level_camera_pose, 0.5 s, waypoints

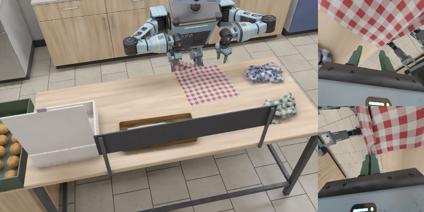R 80 1307 1724, -3 98 21, 18 21 -96, 3. L 399 1297 1717, -1 100 7, -66 -6 75, 48. Base. Camera 1386, -2 71 70, 100 3 0
R520827681497598521518521404003 L600824679499600507434494575048 B500500500

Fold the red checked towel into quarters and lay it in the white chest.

R520827681497598521518521404006 L603833669500600503460497592048
